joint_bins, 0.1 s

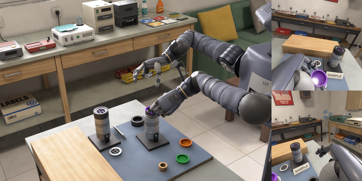R joints 143 89 -127 140 51 -63 110, 484 -295 215, 52 45 -73, 77 -62 18, 86, tips 15 -3 125, 23 97 126, 6 97 125, -10 40 66, -21 39 59. L joints 104 8 -98 107 45 -78 152, 534 -140 171, 33 -63 -70, -88 -47 0, 30, tips 16 -15 124, 15 -75 125, 6 -45 63, -10 -43 56, -22 -42 51. Torso joints 625. Camera 987 809 814, -33 -82 -47, -92 40 -5

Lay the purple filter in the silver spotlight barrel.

128 128 128 128 128 128 128 228 128 128 128 128 128 128 128 128 128 128 128 128 128 128 128 128 128 128 128 128 128 128 37 128 128 128 128 128 128 128 128 128 128 128 128 128 128 128 128
